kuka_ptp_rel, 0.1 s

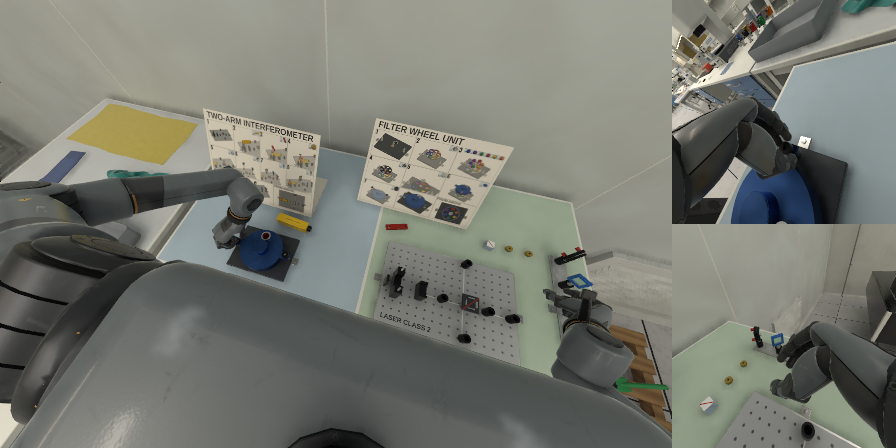R joints -46 75 -12 118 -24 -48 172, 379 -492 162, 63 11 -77, 16 -99 0, 29, tips 17 24 124, 26 69 125, 6 70 124, -13 41 67. L joints 15 73 -52 94 -122 91 -14, 309 431 58, 1 0 -100, 75 -66 0, 22, tips 17 -27 123, 25 -64 124, 6 -66 124, -14 -43 57. Torso joints 871. Base. Head 17 62. Camera 112 19 747, 45 14 -88, 29 -96 0

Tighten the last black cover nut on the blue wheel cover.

R: PTP_REL {A1 0.08, A2 0.01, A3 -0.05, A4 -0.01, A5 0.06, A6 -0.02, A7 -0.04}
R: GRIP(29.0)
L: PTP_REL {A1 -1.09, A2 -1.24, A3 2.54, A4 -4.51, A5 5.89, A6 0.59, A7 5.92}
L: GRIP(23.5)
L: SET_index({index_x 0.0, index_y -1.1, index_z 0.0})
